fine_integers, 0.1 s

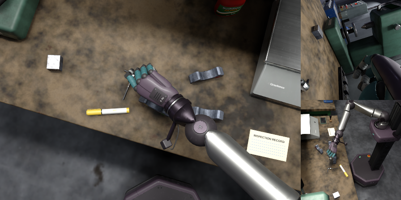R 632 285 117, 62 35 -71, 0 90 44, 26, tips 16 19 106, 16 75 108, 7 44 74, -10 40 66, -22 39 60. Camera 472 223 864, 12 3 -99, 28 -96 1
63199,28453,11713,1961,24243,5617,2567,1642,1860,10647,1622,7491,10784,666,4363,7372,-967,4016,6564,-2172,3943,5951

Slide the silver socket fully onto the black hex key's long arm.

done
